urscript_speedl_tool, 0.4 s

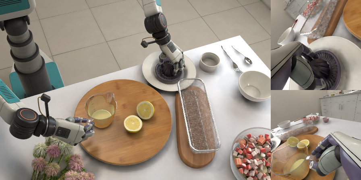R -120 925 526, 42 65 63, 83 0 -55, 13, tips 15 32 122, 20 61 122, 4 61 123, -12 56 120, -28 57 108. L 196 1022 862, 0 100 0, -80 0 60, 50, tips 15 -14 122, 21 -79 123, 4 -79 123, -12 -73 120, -28 -94 102. Camera 1056, 4 81 59, 100 -5 0

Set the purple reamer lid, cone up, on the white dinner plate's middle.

speedl(in_tool([0.000, 0.000, 0.000, 0.00, 0.00, 0.00]), a=5) # right
rq_move(255) # right
set_thumb([0.000, 0.000, 0.000]) # right
set_index([0.000, 0.000, 0.000]) # right
set_middle([0.000, 0.000, 0.000]) # right
set_ring([0.000, 0.000, 0.000]) # right
set_little([0.000, 0.000, 0.000]) # right
speedl(in_tool([0.000, -0.001, 0.011, 0.00, 0.00, 0.00]), a=5) # left
rq_move(157) # left
set_thumb([0.000, 0.000, 0.000]) # left
set_index([0.000, 0.000, 0.000]) # left
set_middle([0.000, 0.000, 0.000]) # left
set_ring([0.000, 0.000, 0.000]) # left
set_little([0.000, 0.000, 0.000]) # left
